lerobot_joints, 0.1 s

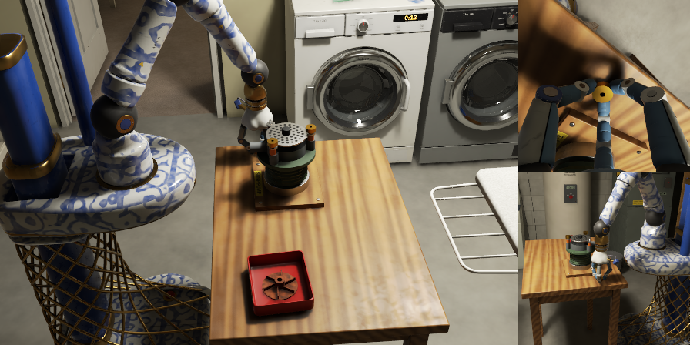R joints -39 32 -13 120 15 29 8, 405 187 816, 0 1 -100, 99 12 0, 20, tips 0 -19 146, 14 9 146, -15 9 146. Torso joints 507. Base. Camera 410 -1197 1784, -1 80 -61, 100 -3 -4
{"j1.pos": -39.5, "j2.pos": 32.0, "j3.pos": -13.2, "j4.pos": 120.4, "j5.pos": 15.2, "j6.pos": 28.8, "j7.pos": 7.7, "grip.pos": 14, "thumb_x.pos": 0.0, "thumb_y.pos": -19.2, "thumb_z.pos": 145.9, "index_x.pos": 14.2, "index_y.pos": 8.9, "index_z.pos": 146.0, "middle_x.pos": -15.2, "middle_y.pos": 8.7, "middle_z.pos": 145.6, "t1.pos": 506.7, "forward.pos": 0.0, "left.pos": 0.0, "turn_left.pos": 0.0}

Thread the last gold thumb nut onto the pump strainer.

{"j1.pos": -39.5, "j2.pos": 31.8, "j3.pos": -13.2, "j4.pos": 120.4, "j5.pos": 15.0, "j6.pos": 29.1, "j7.pos": 7.4, "grip.pos": 4, "thumb_x.pos": 0.0, "thumb_y.pos": -5.0, "thumb_z.pos": 139.4, "index_x.pos": -3.6, "index_y.pos": -2.2, "index_z.pos": 134.9, "middle_x.pos": 2.0, "middle_y.pos": -1.0, "middle_z.pos": 135.5, "t1.pos": 506.7, "forward.pos": 0.0, "left.pos": 0.1, "turn_left.pos": 0.0}
